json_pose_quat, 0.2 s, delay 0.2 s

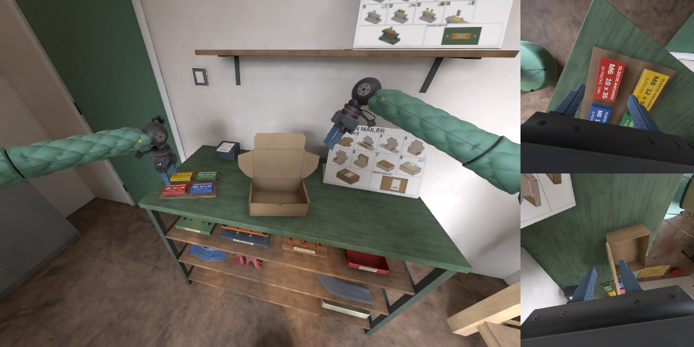R 805 -242 254, -5 41 -91, -100 -2 4, 41. L 763 436 89, 0 0 -100, 99 14 0, 76. Base. Head 3 35. Camera 152 6 562, 81 4 -58, 5 -100 0
{"right": {"position": [0.805, -0.242, 0.254], "rotation": [0.131, -0.694, 0.689, 0.164], "gripper": 0.041}, "left": {"position": [0.763, 0.436, 0.089], "rotation": [0.000, 0.654, 0.756, 0.000], "gripper": 0.076}, "base": [0.000, 0.000, 0.000], "head": [0.046, 0.612]}

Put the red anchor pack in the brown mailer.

{"right": {"position": [0.804, -0.242, 0.254], "rotation": [0.132, -0.696, 0.687, 0.161]}, "left": {"position": [0.763, 0.439, 0.080], "rotation": [-0.002, 0.647, 0.763, 0.000]}, "base": [0.000, 0.000, 0.001], "head": [0.043, 0.612]}
